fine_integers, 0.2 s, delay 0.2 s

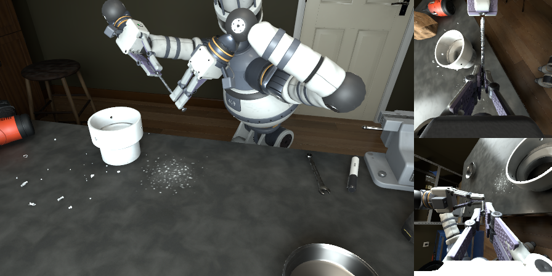R 437 97 192, -10 86 -50, 47 -40 -79, 8. L 419 205 141, 47 -40 -79, -88 -32 -36, 5. Camera 738 812 460, -46 -70 -54, -84 55 0
43694,9657,19189,-20221,-5652,-1913,845,41893,20479,14055,23176,-18209,10171,489

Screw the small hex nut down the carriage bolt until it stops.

43713,10113,18892,-20212,-5526,-1804,17,41895,20474,14060,23146,-18230,10171,0
